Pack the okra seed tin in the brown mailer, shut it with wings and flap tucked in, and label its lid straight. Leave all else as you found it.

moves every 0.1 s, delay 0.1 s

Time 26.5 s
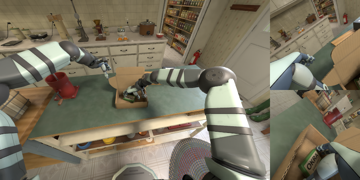C545 R491625349501600499403501524081t512485601i518593603m505595603r489595600e561546299 L454586368534594503507500400081t513510603i518411604m503410605r489410602e411536276

R509468497500526499500i500501499
R511475497501533500500e509482487
R511480497501535500500i500503498
R512482497501535500500
R511482496501535500500
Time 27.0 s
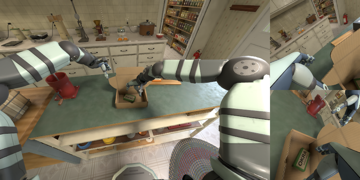C545 R494610349502600499423502563081t512485601i518590604m504594603r489595600e564535292 L454586368534594503507500400081t513510603i518411604m503410605r489410602e411536277

R510482496501536500500
R510482496500536500500
R511482496500536500500
R510485496501532500500i500503498
R506491497501519500500i500503498
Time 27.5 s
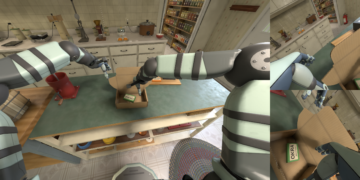C545 R500601348502600499476502597081t512485601i517590604m504594603r489595600e557525285 L454586368534594503507500400081t513510603i518411604m503410605r489410602e411536277

hold
hold
R501500500
hold
R505497500500500502500t500502501i500497501m500497501r500498501 L501500498t500498501i500502501m500502500r500503500
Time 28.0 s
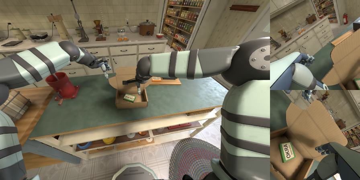C545 R502599347502600499492501600081t512485601i517590604m504594603r489595600e553523284 L454586368534594503507500400081t513510603i518411604m503410605r489410602e411536277

R519490505499500507500t500505502i500494501m500495502r500496503 L502502498t500496501i500505501m500505500r500505500
R533483511499500513500m500495502e550509498 L504504498t500496501m500505500r500505500
R540481513499500516500t500504502i500497500m500496501r500495502 L506505498t500496500i500505500m500505500r500505500
R540481513499500516500m500496500r500493500 L506505499t500494500i500505500m500505500r500505500
R537482515499500515500t500502501i501502499m500494500 L503505499i500505500m500505500r500505500
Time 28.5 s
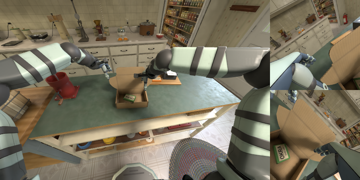C545 R512593351487599498492501600081t512489603i517581607m504589605r489590602e570526282 L455588367534594503507500400077t513506604i518417605m503416605r490416602e411536277

R530484519500500513500t500503501i501503498m500494500r500496500 L501505498t500494500i500505500m500505500r500505500
R521488525500500510500t500503501m500494500r500495500 L501506498t500494500i500505500m500505500r500505500
R511493529500500506500t500504500i500503498m500494500r500495500 L502506499t500494500i500505500m500505500r500505500
R502500529t500505501i500508498m500494501r500495500 L502506500t500494500i500505500m500505500r500505500
R496505525t500505500m500494500r500495500 L502505499500499500500t500494500i500505500m500505500r500505500
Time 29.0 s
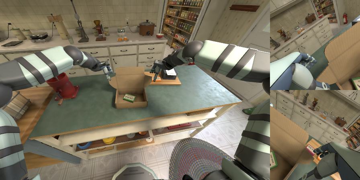C545 R525586363467594497492500600074t513493604i518579607m504580605r489581602e583532282 L456591367534594503507500400060t513497604i518425605m504423605r490424602e410537278

R494510517t500505500m500495500r500495500 L501505498t500495500i500505500m500505500r500505500
R494514508t500504500m500495500r500495500 L502505498t500495500i500505500m500505500r500505500
R494515502t500504500m500495500r500495500 L502505498t500495500i500505500m500505500r500505500
R494516499t500504500m500495500r500495500 L503505499t500495500i500505500m500505500r500505500
R494516499t500504500m500495500r500495500 L502506499i500505500m500505500r500505500
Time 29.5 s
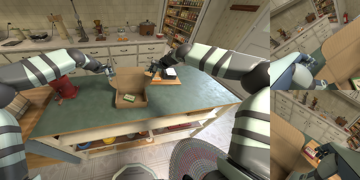C545 R523592371466594497492500600067t513500605i518587605m504572605r489574602e578536287 L457594367534594503508500400045t513489604i517432605m504431605r490431602e411538279

R494514499t500504500m500495500r500495500 L502505499t500496500i500505500m500505500r500505500
R496509499t500504500m500495500r500495500 L501504499t500496500i500505500m500505500r500505500
R498504498t500504500m500495500r500495500 Lt500496500i500505500m500505500r500505500
Rt500504500m500495500r500495500 Lt500496500i500505500m500505500r500505500
Rt500504500m500495500r500495500 Lt500496500i500505500m500505500r500505500
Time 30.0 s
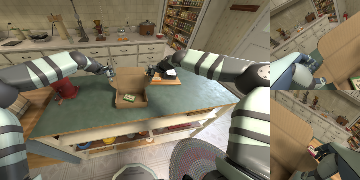C545 R520598371466594497493500600057t513506605i518587605m504565605r490566602e577538289 L458596367534594503508500400032t513483604i517440605m504438605r490439602e411539280

Rt500504500m500495500r500495500 Lt500496500i500505500m500505500r500505500
Rt500504500m500495500r500495500 L500500499t500496500i500505500m500505500r500505500
Rt500504500m500495500r500495500 Lt500496500i500505500m500505500r500505500
Rt500504500m500495500r500495500 Lt500496500i500505500m500505500r500505500
Rt500504500m499495500r500495500 Lt500496500i500505500m500505500r500505500
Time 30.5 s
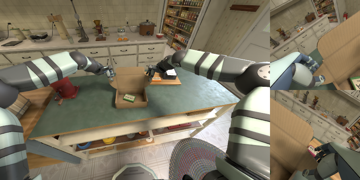C545 R520598371466594497493500600048t513512605i518587605m504557605r490559602e577538289 L458596368534594503508500400019t513478604i517447605m504446605r490446602e411539280

Rt500504500m499495500r500495500 Lt500496500i500505500m500505500r500505500
R500499498t500504500m500495500r500495500 L501499497t499495500i500506500m500505500r500505500
Rt500504500m500495500r500495500 L501498496t499495500i500506500m500505500r500505500
Rt500504500m500495500r500495500 Lt500495500i500505500m500505500r500505500
Rt500504500m500495500r500495500 Lt500495500i500502499m500505500r500504500
